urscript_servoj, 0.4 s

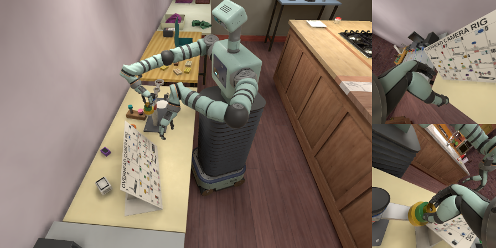R joints 86 17 -52 41 146 -118 -47, 532 14 1038, 0 1 -100, -62 78 1, 24, tips 13 19 105, 17 56 106, 3 55 106. L joints 83 76 -71 120 102 -119 139, 476 300 1069, -6 5 -100, -77 -64 1, 59, tips 13 -3 105, 18 -75 105, 3 -75 106. Torso joints 290. Base. Camera 570 948 1762, -20 -69 -70, -96 28 -1
servoj([1.5055, 0.2909, -0.8992, 0.7149, 2.5463, -2.0584, -0.8204]) # right
rq_move(178) # right
set_thumb([0.013, 0.019, 0.105]) # right
set_index([0.017, 0.056, 0.106]) # right
set_middle([0.003, 0.055, 0.106]) # right
servoj([1.4416, 1.3288, -1.2399, 2.0881, 1.7837, -2.0725, 2.4258]) # left
rq_move(68) # left
set_thumb([0.013, -0.003, 0.105]) # left
set_index([0.018, -0.075, 0.105]) # left
set_middle([0.003, -0.075, 0.106]) # left
set_torso([0.290])
set_base([0.000, 0.000, 0.0000])

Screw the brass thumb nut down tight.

servoj([1.3759, 0.5599, -0.9744, 1.3146, 2.0530, -1.4021, -0.1488]) # right
rq_move(230) # right
set_thumb([0.014, 0.035, 0.101]) # right
set_index([0.018, 0.047, 0.103]) # right
set_middle([0.004, 0.051, 0.104]) # right
servoj([1.4406, 1.3293, -1.2391, 2.0874, 1.7828, -2.0708, 2.4237]) # left
rq_move(67) # left
set_base([0.000, 0.000, 0.0002])
